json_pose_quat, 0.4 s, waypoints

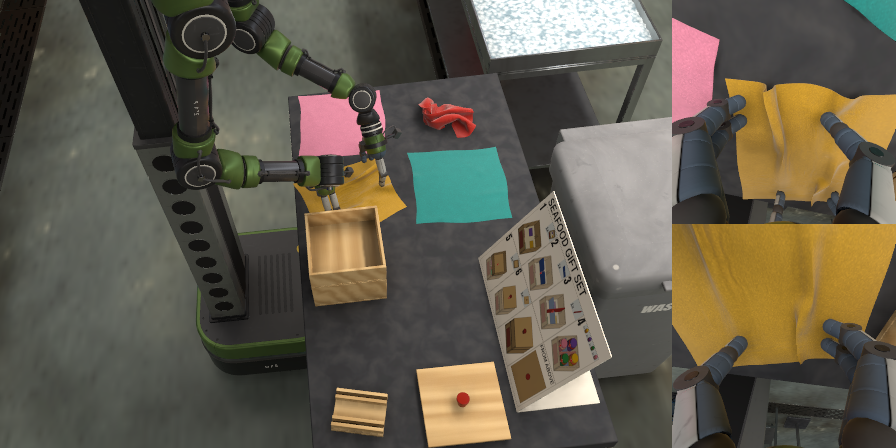R 263 -107 24, 0 -1 -100, 30 -95 1, 83, tips 0 -50 146, 12 50 147, -12 49 147. L 412 3 24, -1 1 -100, 30 -95 -1, 83, tips 0 50 146, 12 -49 147, -12 -49 146. Base. Camera 300 -1272 1566, -1 58 -81, 99 -8 -7
{"right": {"position": [0.263, -0.107, 0.024], "rotation": [0.006, 0.989, 0.150, 0.000], "gripper": 0.083, "thumb": [0.000, -0.050, 0.146], "index": [0.012, 0.050, 0.147], "middle": [-0.012, 0.049, 0.147]}, "left": {"position": [0.412, 0.003, 0.024], "rotation": [0.004, -0.989, -0.151, 0.003], "gripper": 0.083, "thumb": [0.000, 0.050, 0.146], "index": [0.012, -0.049, 0.147], "middle": [-0.012, -0.049, 0.146]}, "base": [0.000, 0.000, 0.000]}

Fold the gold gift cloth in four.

{"right": {"position": [0.264, -0.107, 0.021], "rotation": [0.008, 0.988, 0.152, 0.000], "thumb": [0.000, -0.051, 0.146], "index": [0.012, 0.051, 0.147], "middle": [-0.012, 0.050, 0.147]}, "left": {"position": [0.413, 0.004, 0.020], "rotation": [0.004, -0.988, -0.153, 0.003], "thumb": [0.000, 0.051, 0.146], "middle": [-0.012, -0.050, 0.146]}}
